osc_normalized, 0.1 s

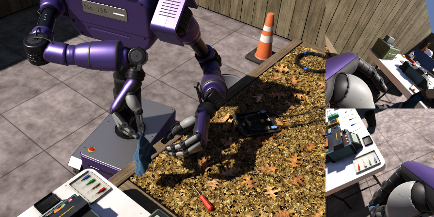R 559 400 866, 28 64 -71, 56 -71 -42, 0, tips 27 69 219, 42 89 220, 12 89 220, -18 75 98, -39 74 89. L 488 518 784, 68 -65 -35, -69 -72 0, 34, tips 26 -52 218, 41 -112 219, 11 -112 219, -17 -71 116, -37 -68 105. Camera 1665 1085 2066, -69 -35 -63, -45 89 0

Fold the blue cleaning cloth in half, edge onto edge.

[0.000, 0.000, 0.000, 0.000, 0.000, 0.000, 1.00, 0.000, 0.000, 0.000, 0.000, 0.000, 0.000, 0.000, 0.000, 0.000, 0.000, 0.000, 0.000, 0.000, 0.000, 0.000, 0.010, -0.037, -0.011, 0.025, -0.048, -0.008, 0.60, 0.000, 0.000, 0.000, 0.000, 0.000, 0.000, 0.000, 0.000, 0.000, 0.000, 0.000, 0.000, 0.000, 0.000, 0.000]
